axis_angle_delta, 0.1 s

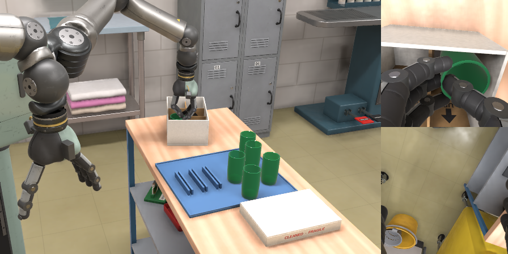R 409 -36 1052, 0 0 -100, 0 100 0, 126, tips 0 -75 145, 23 74 147, 0 74 147, -23 74 147. L 42 743 849, -3 -2 -100, -71 -71 3, 0, tips 0 6 144, 23 -1 144, 0 -9 146, -23 1 144. Base. Camera 1080 -439 1569, -58 69 -44, 75 66 3

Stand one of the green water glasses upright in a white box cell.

right position: 0.0 0.0 0.0; rotation: 0.70 -0.71 -0.11 0.1
left position: 0.1 0.0 -0.4; thumb: 0.0 -2.1 -1.3; index: 0.0 0.8 -0.4; middle: 0.0 1.8 -0.9; ring: 0.0 0.8 -0.4
base: 0.0 0.0 0.0
